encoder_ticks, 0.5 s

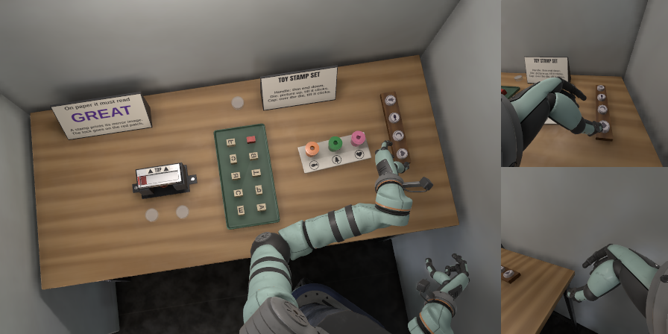R joints 8 5 -51 123 -5 -104 139, 379 -3 937, 50 50 -71, 70 -71 0, 32, tips 13 9 104, 12 70 106, 6 37 62. L joints 23 22 -28 103 12 -99 150, 543 211 910, 63 -24 -74, -34 -94 1, 34, tips 13 -7 105, 13 -71 106, 5 -37 62. Torso joints 312. Base. Camera 88 309 2205, 17 14 -98, 57 -82 -2
2139,2109,1466,3444,1988,865,3633,32,13,9,104,12,70,106,6,37,62,2309,2301,1731,3219,2189,917,3755,34,13,-7,105,13,-71,106,5,-37,62,312,0,0,2048

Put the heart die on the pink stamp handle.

2138,2109,1466,3446,1988,864,3633,32,13,9,104,13,70,106,6,37,62,2340,2315,1662,3069,2147,1069,3782,35,13,-7,105,13,-71,106,5,-36,62,312,0,0,2048
